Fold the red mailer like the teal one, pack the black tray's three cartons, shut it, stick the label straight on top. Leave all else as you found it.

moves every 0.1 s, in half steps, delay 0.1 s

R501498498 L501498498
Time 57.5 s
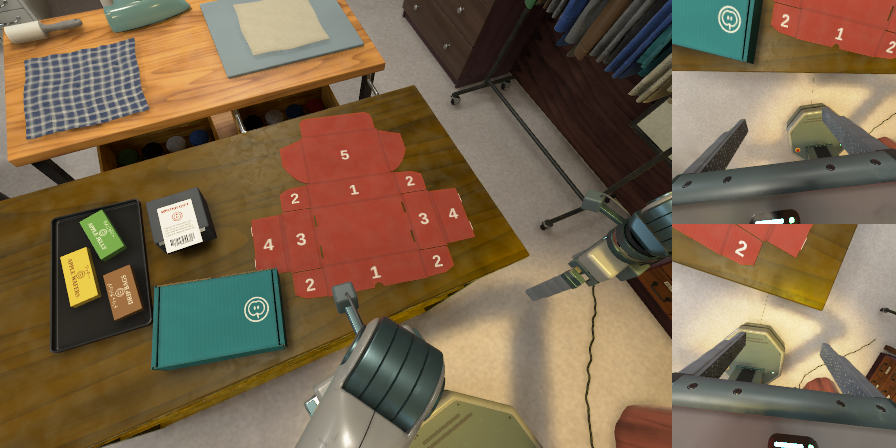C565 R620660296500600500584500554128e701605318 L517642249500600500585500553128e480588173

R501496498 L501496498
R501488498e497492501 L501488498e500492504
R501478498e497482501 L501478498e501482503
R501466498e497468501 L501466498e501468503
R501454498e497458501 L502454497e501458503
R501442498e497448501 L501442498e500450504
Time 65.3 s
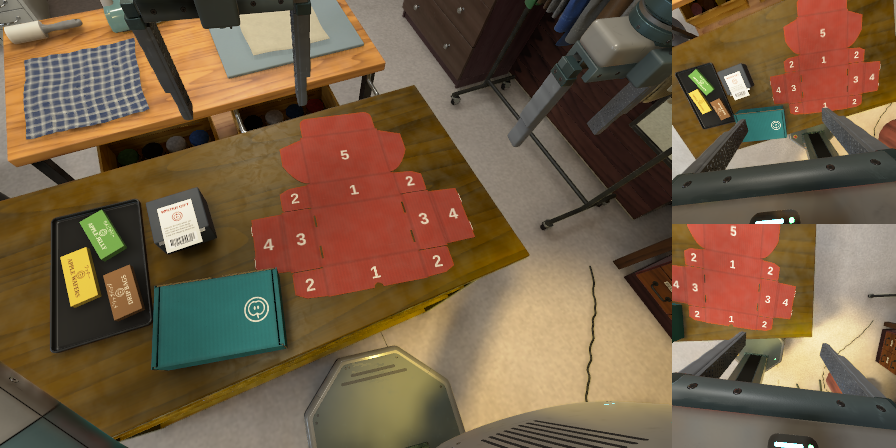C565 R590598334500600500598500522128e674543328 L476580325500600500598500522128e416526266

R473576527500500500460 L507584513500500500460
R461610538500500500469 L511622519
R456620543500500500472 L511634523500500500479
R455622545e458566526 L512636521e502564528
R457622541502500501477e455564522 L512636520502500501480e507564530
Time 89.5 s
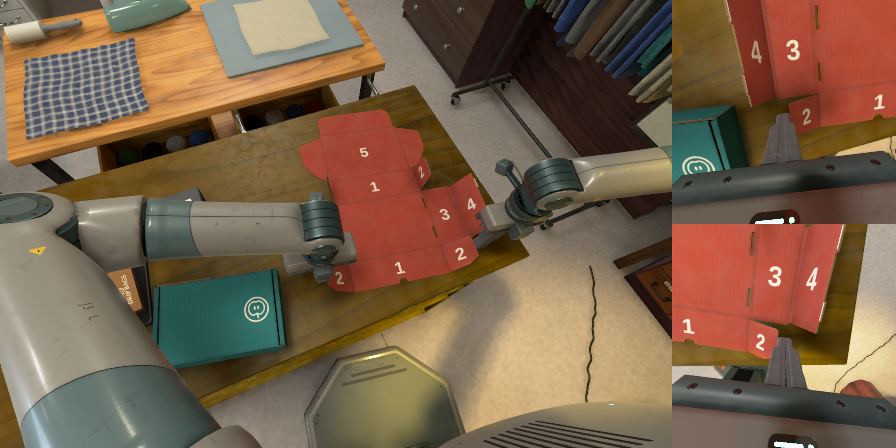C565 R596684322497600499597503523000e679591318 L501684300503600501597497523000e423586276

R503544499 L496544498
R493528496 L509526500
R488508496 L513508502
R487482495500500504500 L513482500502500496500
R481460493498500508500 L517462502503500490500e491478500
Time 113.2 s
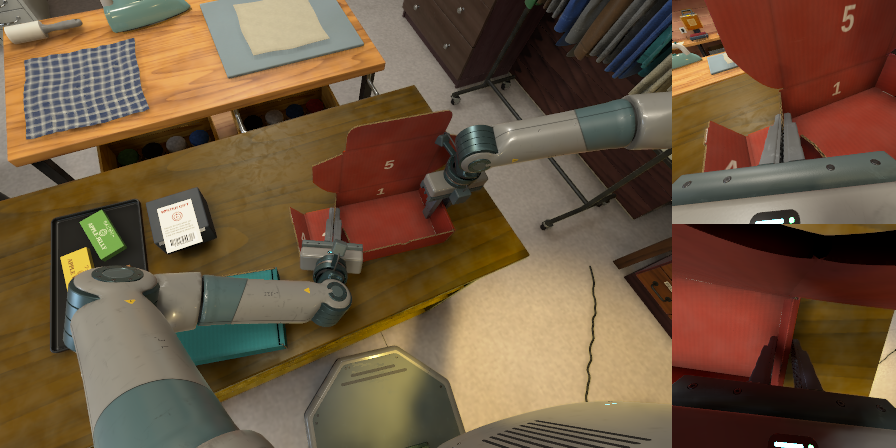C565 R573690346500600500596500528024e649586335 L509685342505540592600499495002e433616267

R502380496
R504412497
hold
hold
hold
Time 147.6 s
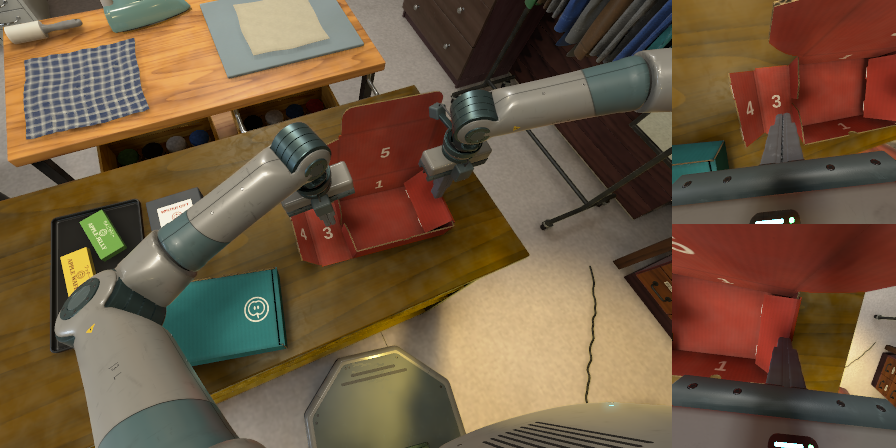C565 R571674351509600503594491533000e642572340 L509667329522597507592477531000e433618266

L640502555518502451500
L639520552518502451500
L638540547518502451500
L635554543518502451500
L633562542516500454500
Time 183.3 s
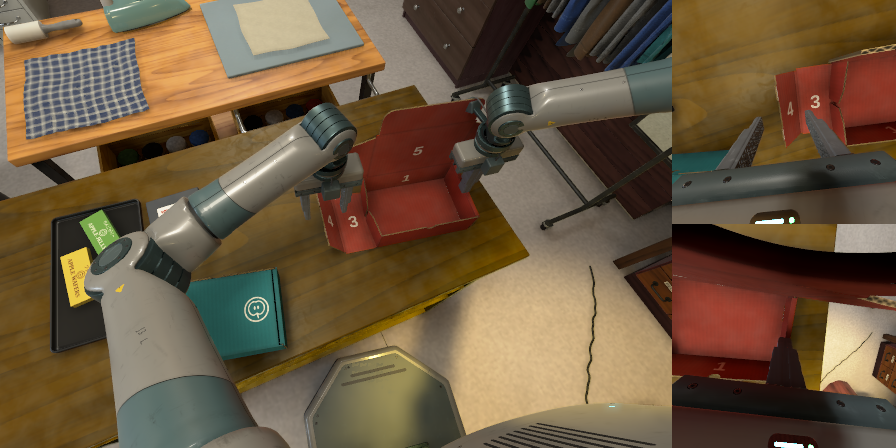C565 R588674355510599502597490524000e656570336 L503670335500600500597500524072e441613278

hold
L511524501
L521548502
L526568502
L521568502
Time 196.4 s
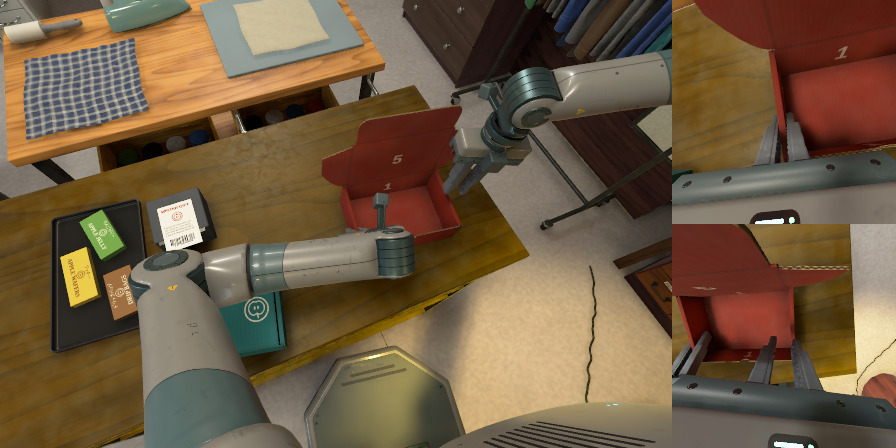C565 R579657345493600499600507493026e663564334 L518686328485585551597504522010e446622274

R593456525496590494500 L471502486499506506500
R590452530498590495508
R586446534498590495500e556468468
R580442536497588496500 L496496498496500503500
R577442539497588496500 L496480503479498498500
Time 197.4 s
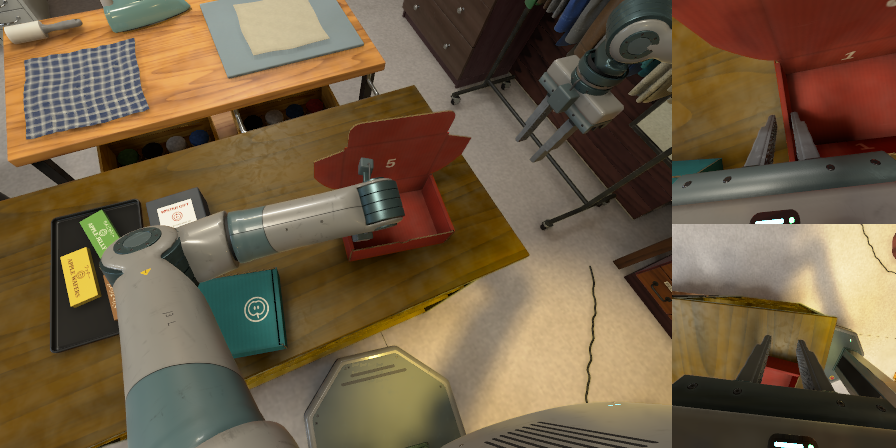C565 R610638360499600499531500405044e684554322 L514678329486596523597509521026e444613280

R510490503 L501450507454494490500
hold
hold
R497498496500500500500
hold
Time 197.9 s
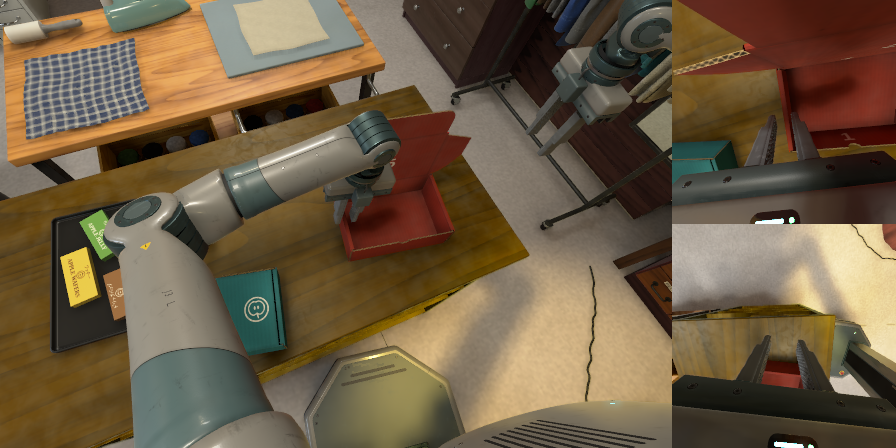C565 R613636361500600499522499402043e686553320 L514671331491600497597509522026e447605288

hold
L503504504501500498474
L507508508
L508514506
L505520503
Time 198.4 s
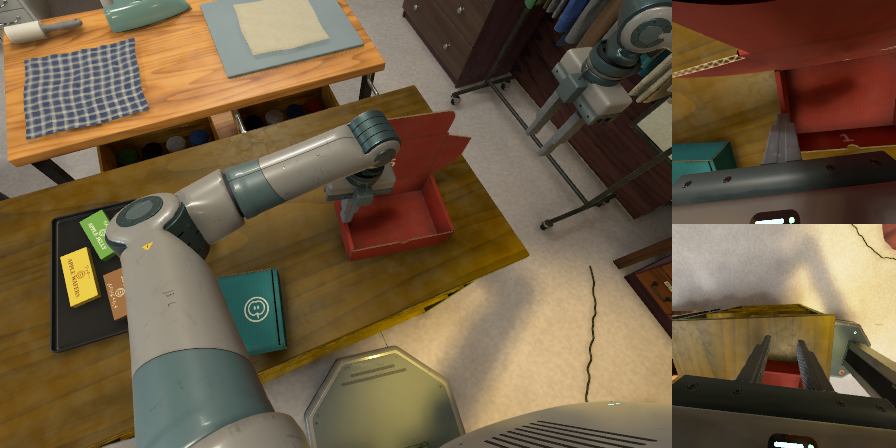C565 R613636361500600499522499402043e686554320 L515672332492600498597508522000e448606289

L501530498
L499536497
L496536498
L495544497
L495546497
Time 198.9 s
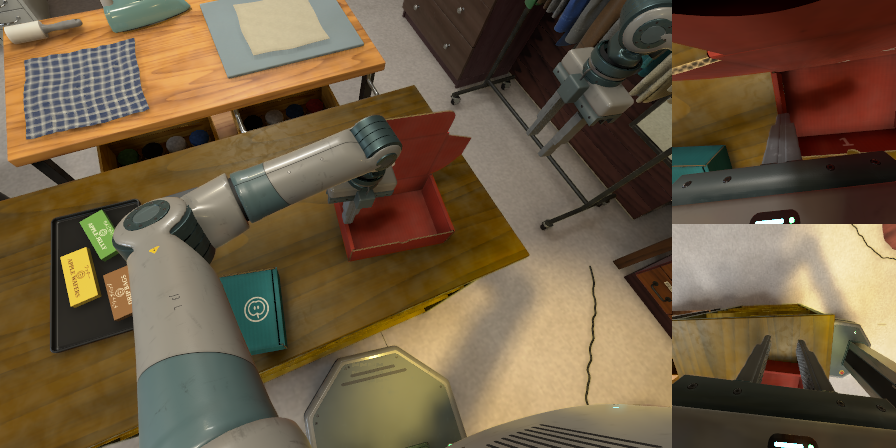C565 R613635360500600499522499402043e686553320 L516674332492600498597508522000e449607288

L495544497
L495530497
L495516497
L495512497
hold
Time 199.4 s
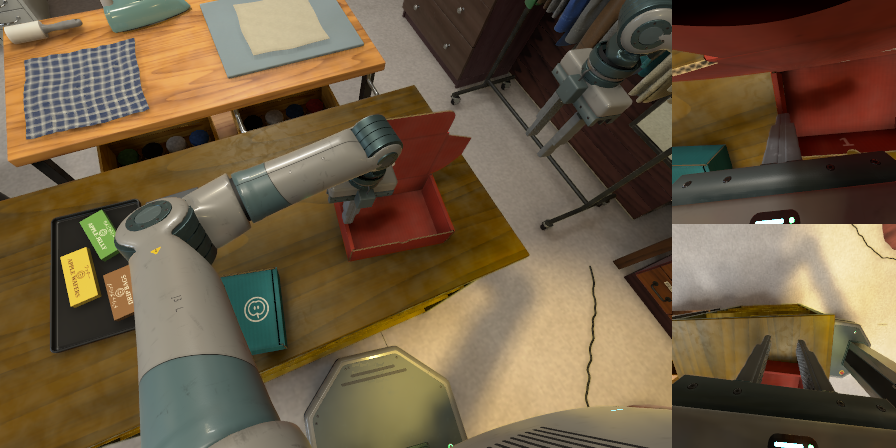C565 R613636361500600499522499402043e685554321 L516674332491600498597509522000e450607289

hold
hold
hold
hold
L495490497
R493502496 L489468495
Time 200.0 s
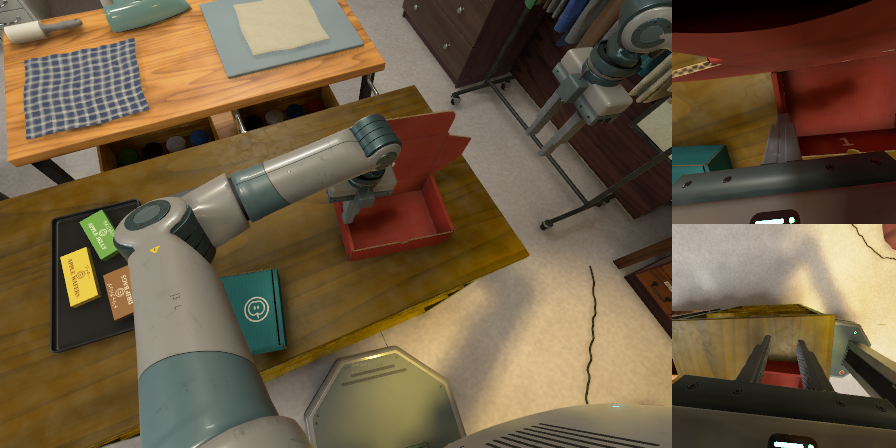C565 R613636361500600499522499402043e686554320 L516674332492600498597509522000e449607288

R465520485e475502519 L459448484
R432540470 L421438469e426460469
R406556459 L382454454e397460441
R393562455 L356474447e385462417
R388568455 L345492444e386468402
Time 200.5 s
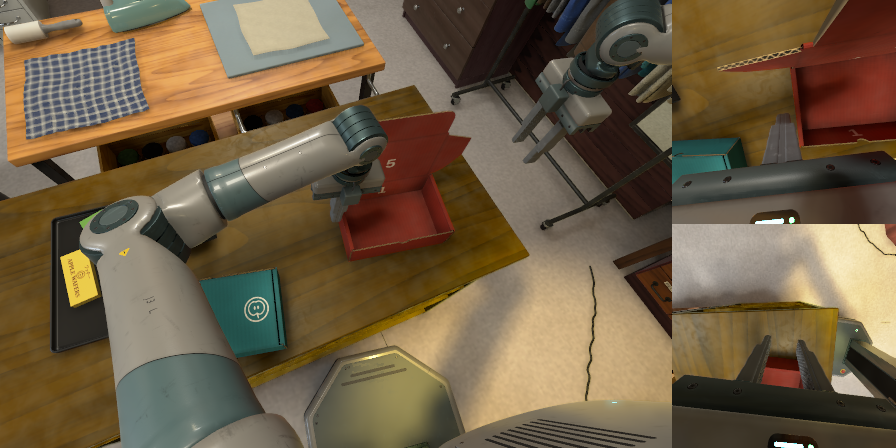C565 R603642357500600499522499402043e677556327 L503666328492600498597508522000e434601281

R390568456 L345500444500498500500e390468393
R394568457 L345502444e396464387
R409558463 L345502444502494501523
R465522485 L345500444503492499500
R528482512 L343500443505488498528
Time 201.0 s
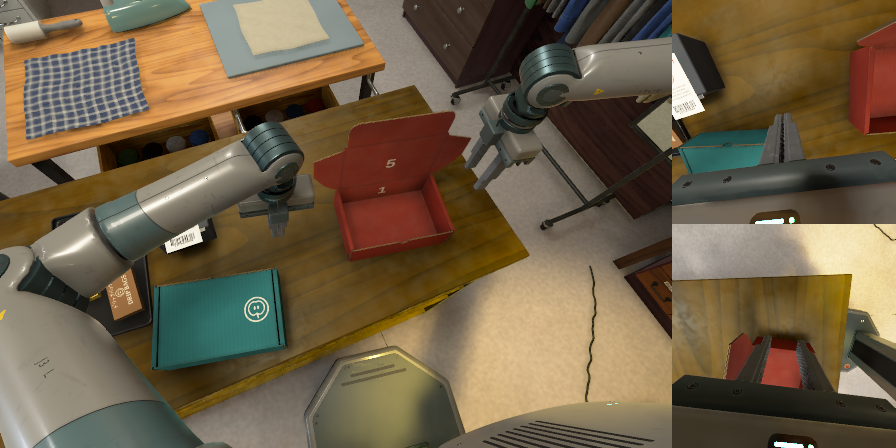C565 R582656349501600499522499402043e661563335 L472666317492600498597508524023e413594257

R579448533 L345500444505486498500
R603434541 L347500443505486498523
R608430543502498501500 L346500445505486498500
R608430543 L344502446505486498500
R607430545 L344502446507484499500
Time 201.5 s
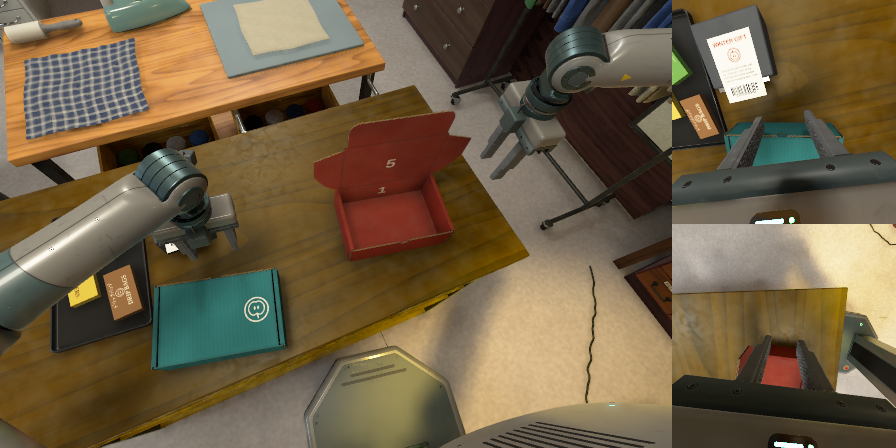C565 R597646356500600500523500403043e676557327 L440666306495600501594505533070e400584230

R602434542 L344504446507484499500
R574452531 L345508444507486499500
R544474515 L348518446507486499500
R516490504 L351538445507486499500
L362550450507486499500
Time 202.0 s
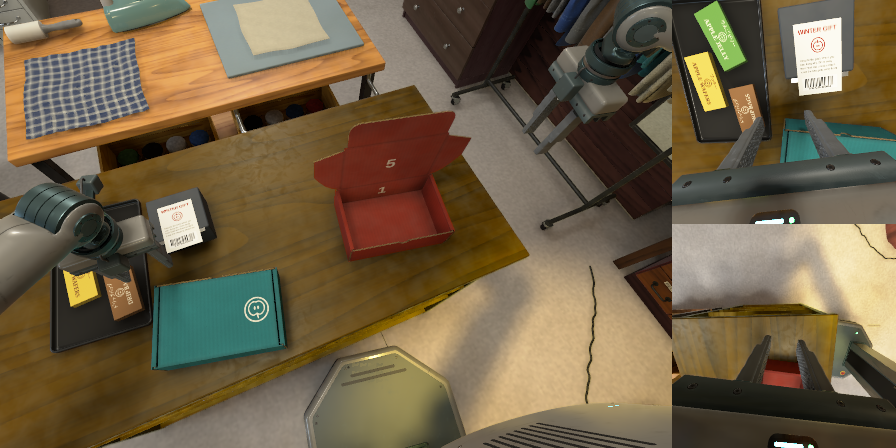C565 R612636362500600500523500403043e685553321 L412668296496600505591502542070e396575214

L400542463
R501498498500500500500 L446524477
hold
hold
hold
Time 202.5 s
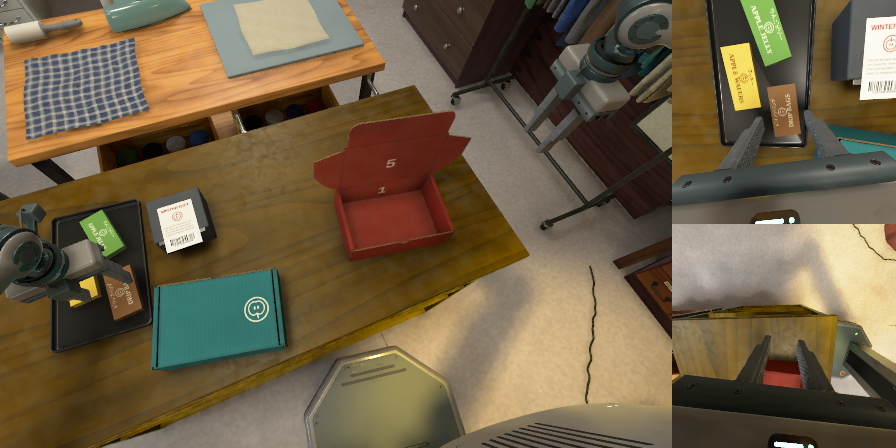C565 R612635363500600500523500403043e685553321 L393675290496600508588499547070e396573207

hold
R501500498 L501498498
hold
hold
L503496499
hold
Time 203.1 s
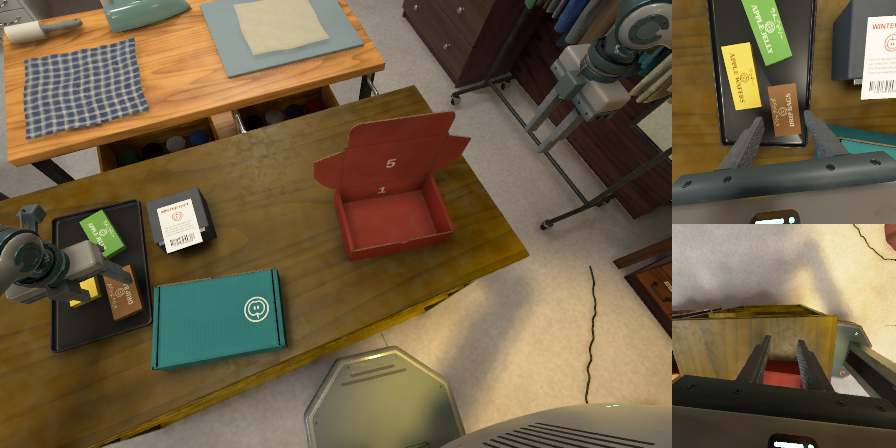C565 R612636363500600500523500403043e685553321 L394675290496600508588500547070e396573207

hold
L500526500e501510516
L499554502500502500500
L499578502
L501580503500502500497
L501566498500500500496
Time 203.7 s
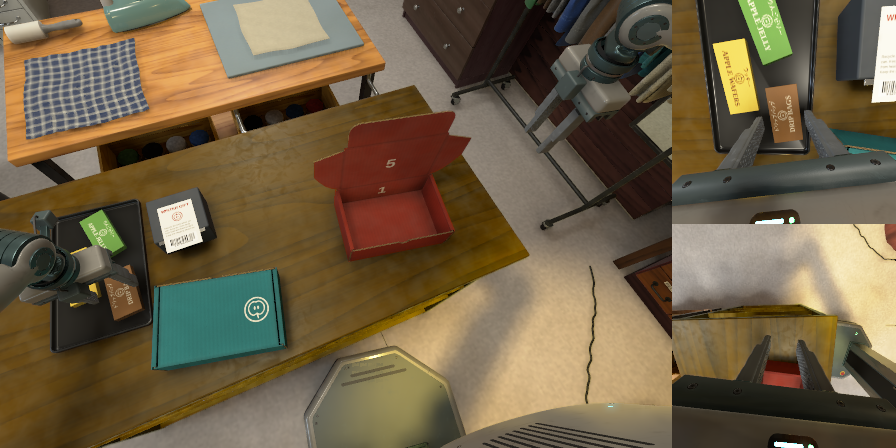C565 R612636363500600500523500403043e685554321 L393685291496600507588500547067e396577210

L502544496500500500497
L502522496
L503508499502500501497
hold
L501498498500500500497
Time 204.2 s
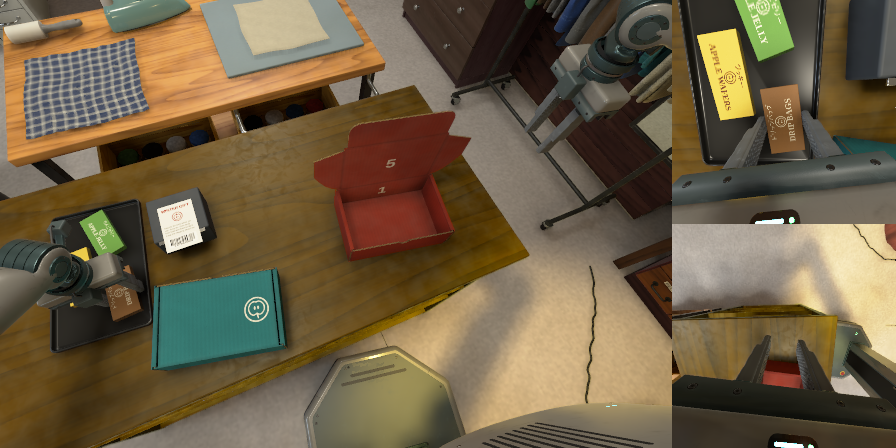C565 R612636363500600500523500403043e685554321 L393691290496600508588500547061e397580212

hold
L501498498500500500497
hold
hold
L503470499
L503444499
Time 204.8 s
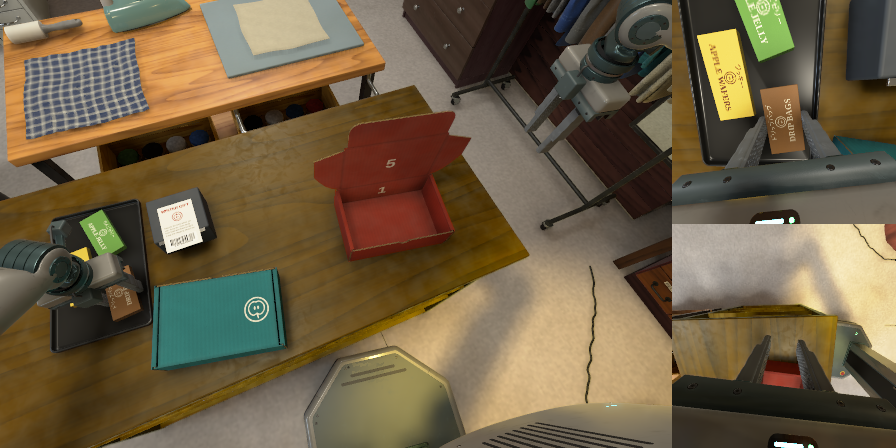C565 R612636363500600500523500403043e685554321 L393692290496600508588500547057e397580212

L503418499
L507408499
L531396509500502500500
L563390518
L604410534501506498500
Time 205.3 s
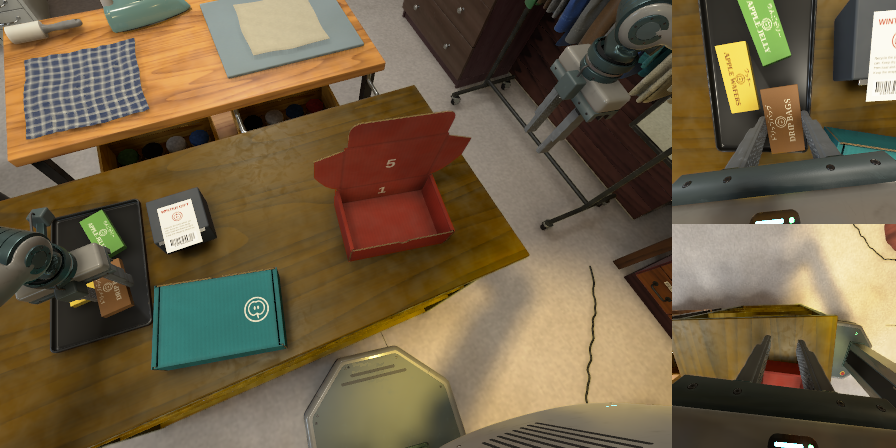C565 R612636362500600500523500403043e685554321 L395675291496600508589500546057e396572208

L635444544502508496500
L655474552502510496500e506530564
L663490553500512496500
L665494554500512496500
L666496553503512495500
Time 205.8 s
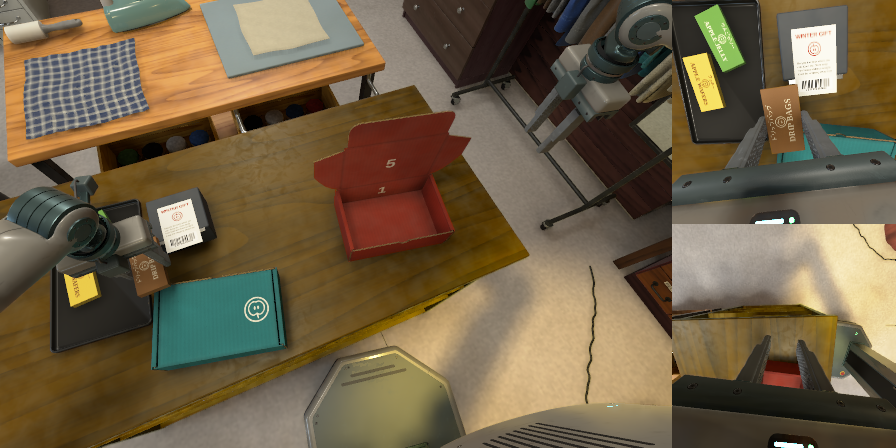C565 R612636363500600500523500403043e685553321 L423666301498600509591498541057e397577219

L666498553503510495500
L666496553503510495500
L665496554503510495500
L667496555501512494500e554556624
L665498554501512494500
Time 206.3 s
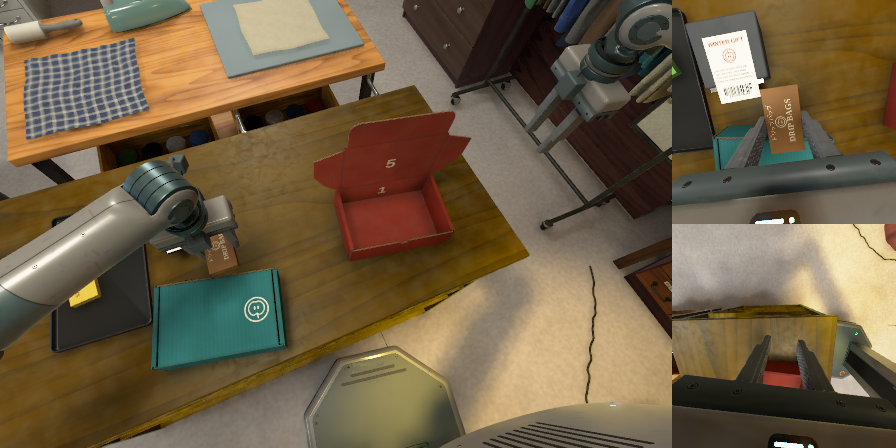C565 R612636363500600500523500403043e685553321 L452666311502599510594495535057e402587235

L666498553501512494500
L666498553503512495500
L667496551503510495500
L666498548503510495500e601542623
L667498546502510496500
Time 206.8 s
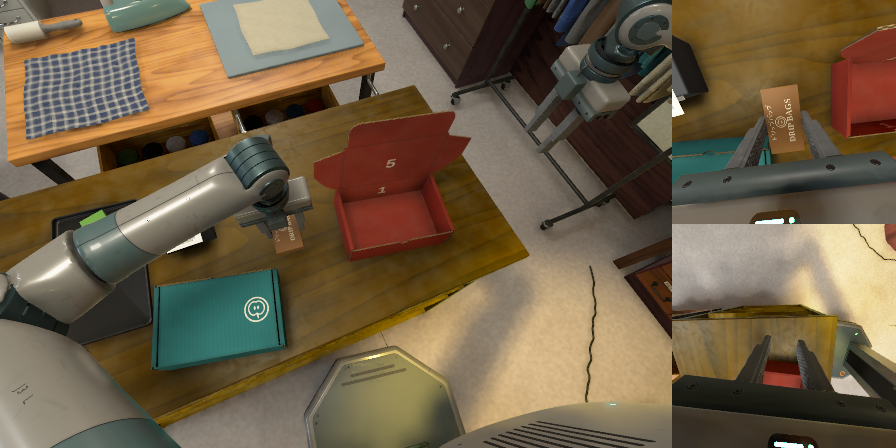C565 R613636363500600500523500403043e685553321 L489666323506599510596491526057e421600265

L667498546
L666498544501504498500
L666498544
L666498544
L666500544e645514589
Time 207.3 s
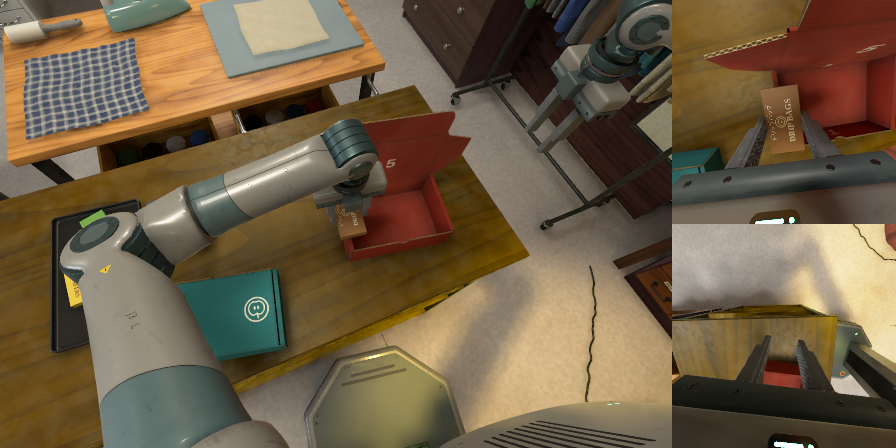C565 R613636363500600500523500403043e685553321 L519666332508599510597490523057e440606283

L667502542
L664512543
L655520538
L612518527
L561510513
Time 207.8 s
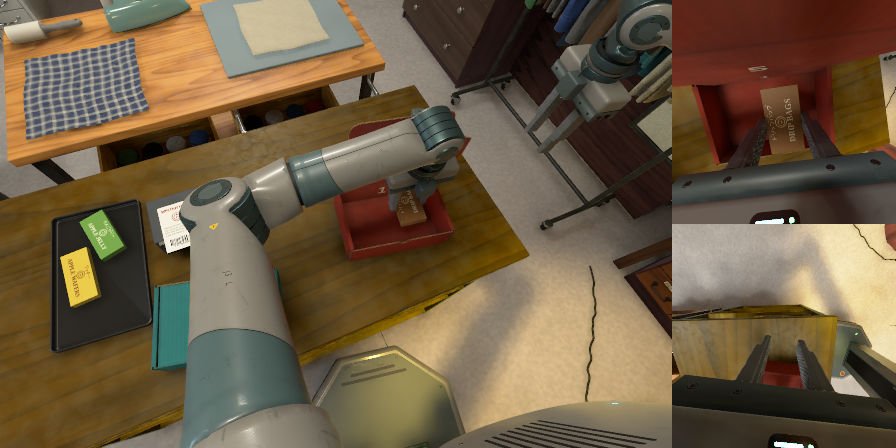C565 R613636363500600500523500403043e685553321 L553668341508599510597490523057e470609298

hold
hold
hold
hold
hold
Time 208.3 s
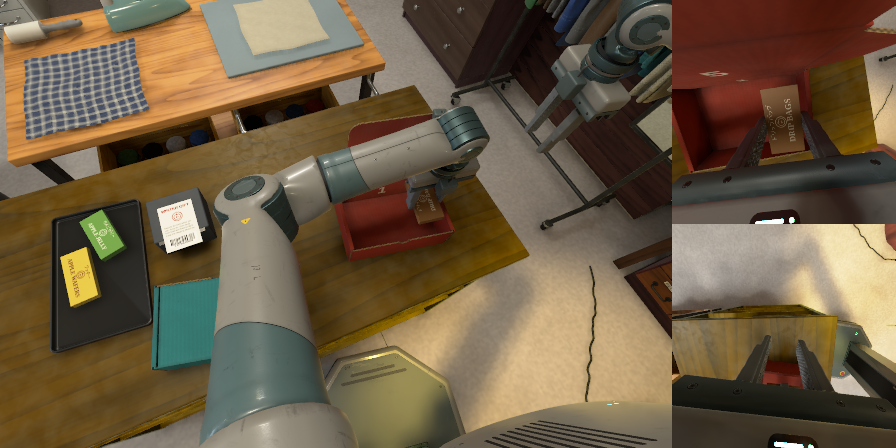C565 R612636363500600500523500403043e685553321 L560669343508599511597490523057e478610300

L498534499
L498568499
L496598498e511538479
L498600499
L498582499
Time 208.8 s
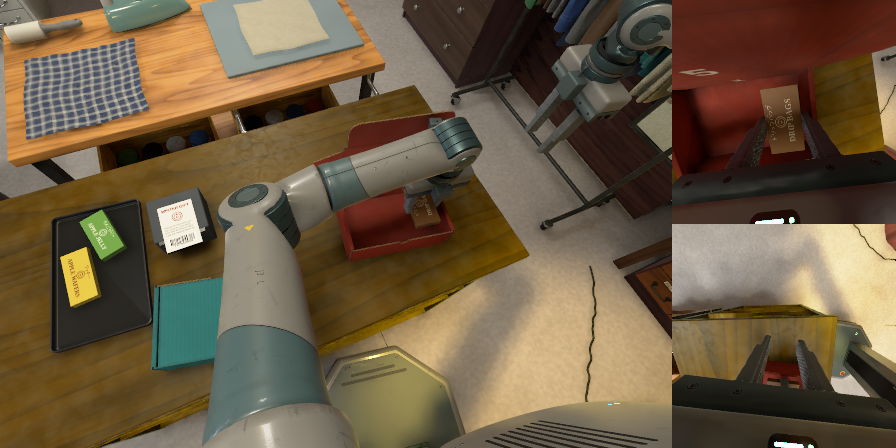C565 R613636363500600500523500403043e685553321 L561680343508599510597490523057e479615297

L503560499
L505536498
L507520499500500500506
L507508499
hold
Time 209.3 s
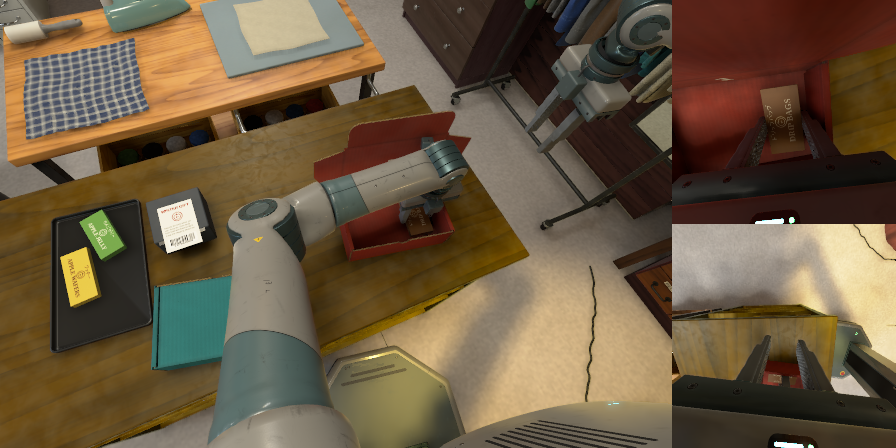C565 R613636363500600500523500403043e685553321 L561691343508599510597490523063e481618295

hold
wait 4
L499494497
L496476496
L493448496
L490406497
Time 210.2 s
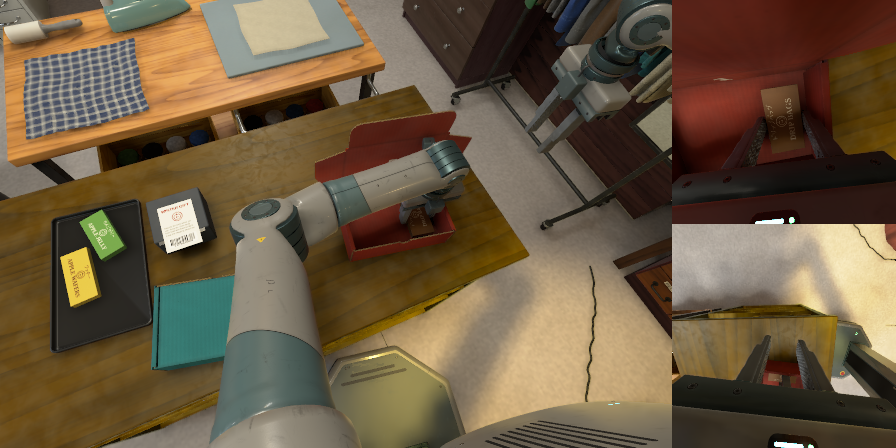C565 R613636363500600500523500403043e685553321 L562690343508599510597490523063e482618295

L487374495e476444530
L457372487e448442523
L419394475e415450504
L378434463
L354464457500500500500
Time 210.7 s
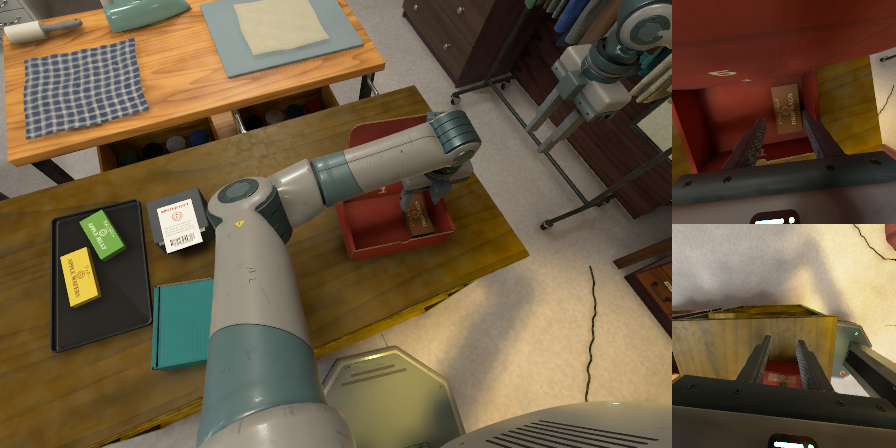C565 R613636363500600500523500403043e685553321 L554668342508599511597489523063e468608298

L340488453
L338496452
L338498452e363480417
L338498452e368474411
L337498454e373468405
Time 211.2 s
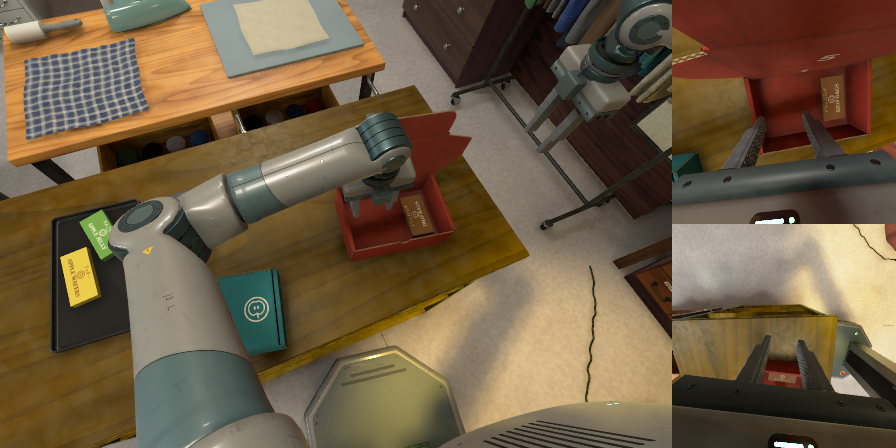C565 R613636363500600500523500403043e685553320 L523665333509599511597489523063e440605282

L337500454499498502500e381466399
L337500455499496502500
L336500457498492504503
L335500459498492504500
L336500462498490504504
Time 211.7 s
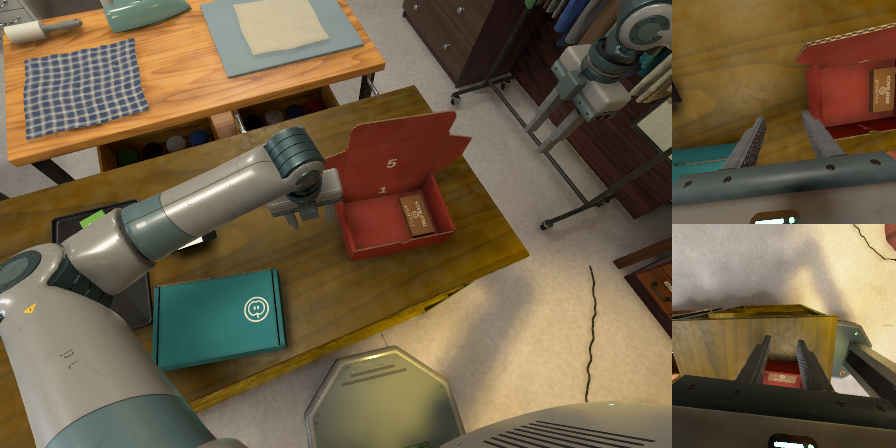C565 R613636363500600500523500403043e685553321 L493665325508599511596490524063e421600265

L337500463498490504500
L337502463500490504500
L336500464499490506500e444448402
L335500464499490506503e452446409
L335500463497492505500
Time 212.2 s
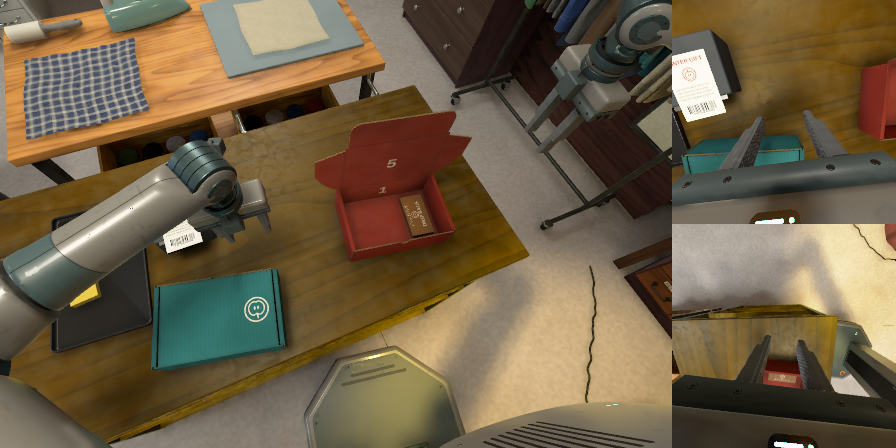C565 R612636363500600500523500403043e685553321 L460666318505599511595492531067e406591243

L336502464498492504500
L336500464498490504500
L337500463500490504500
L337500463500490504500
L337500463500490504500
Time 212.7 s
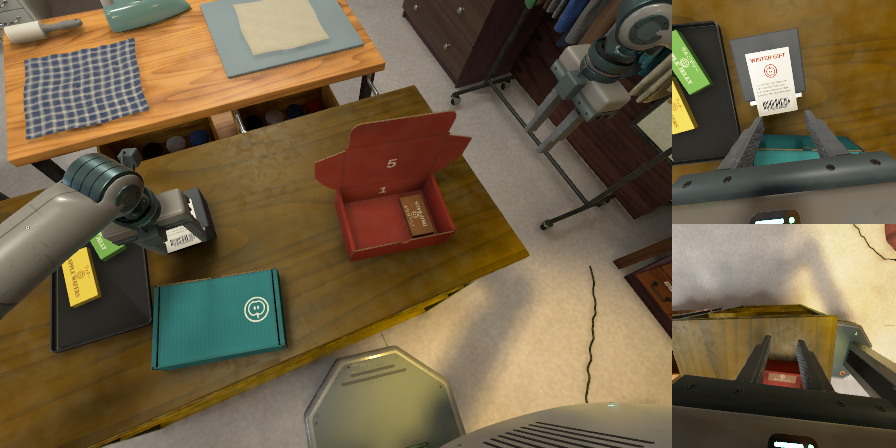C565 R612636363500600500523500403043e685553321 L427666311502600509593495537070e399581226

L336500464500490504500
L336502464498490504500
L337512463497490505500e496484482
Re496492503 L342524463497492505500
L345538462499492506500
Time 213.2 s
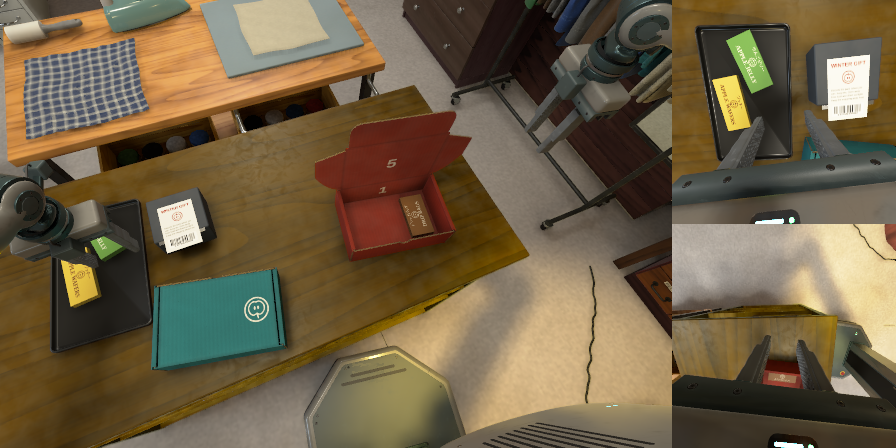C565 R612636363500600500523500403043e685553321 L391668304499600508590497544070e396575216

L354546464499492506500
L397538473
L443520485
L483506494501498503500
hold
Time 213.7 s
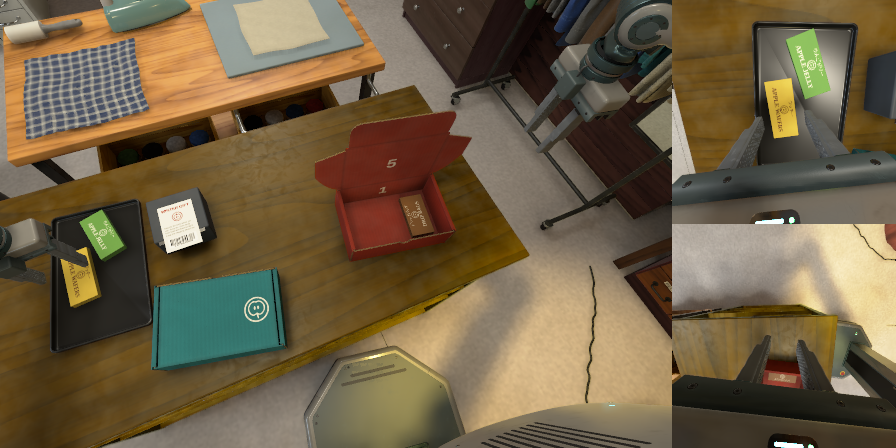C565 R612636363500600500523500403043e685552321 L368675298497600507588499547070e397577217

hold
hold
hold
L502526501
L503552504
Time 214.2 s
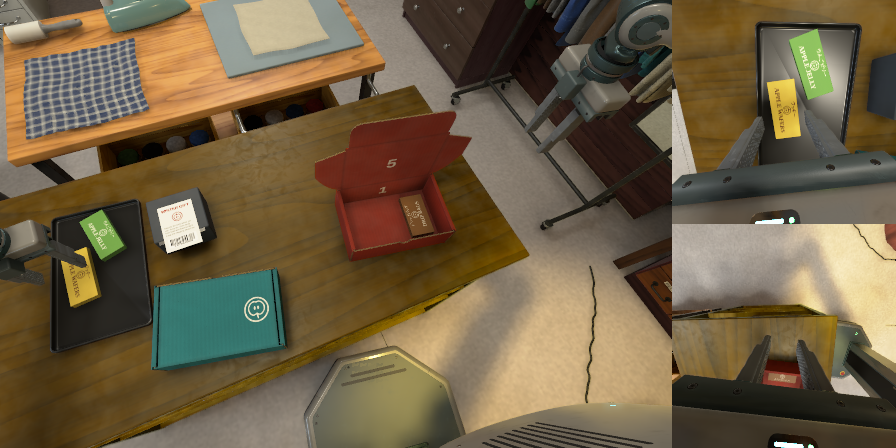C565 R612636363500600500523500403043e685552321 L368675298496600508588500548070e397578217

L503578504
L503580504500500500497
L502566501500500500496
L502542501
L501520498500500500497
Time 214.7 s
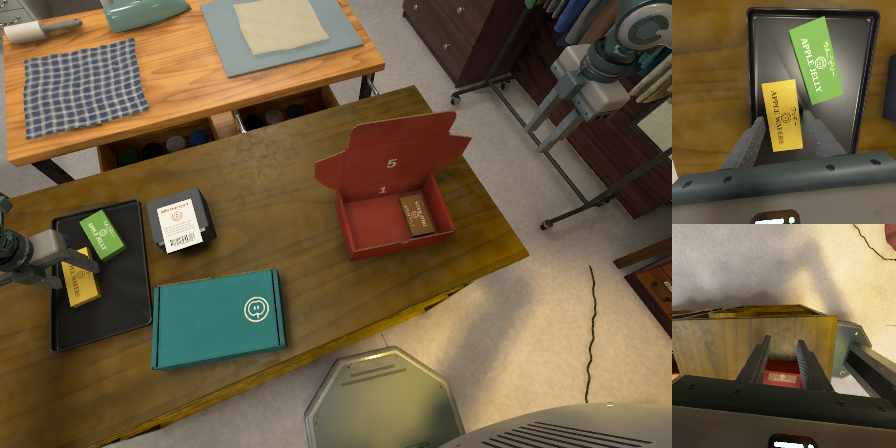C565 R612636363500600500523500403043e685552321 L368689299496600507588500548066e399584222

L501506498
L503500499501500503497
L503498499
L503498499500500500497
L503496499500500500500
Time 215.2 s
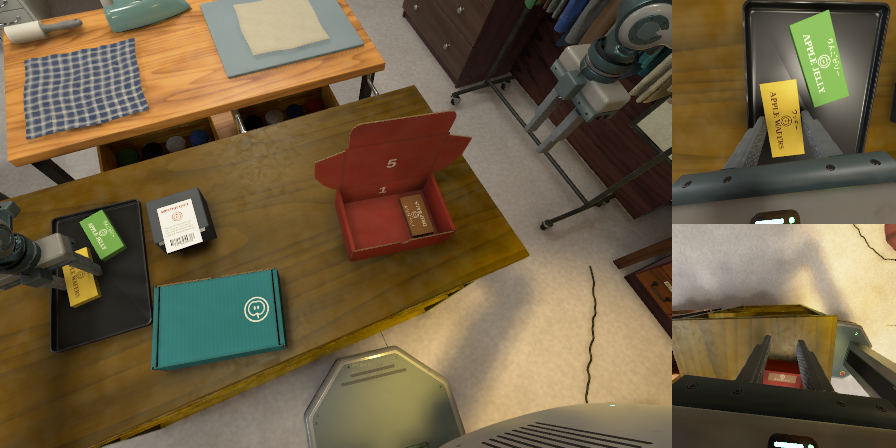C565 R612636363500600500523500403043e685552321 L368692299496600508588500548060e399586223

L503496499500500500497
hold
hold
L501470498500500500497
L501446498
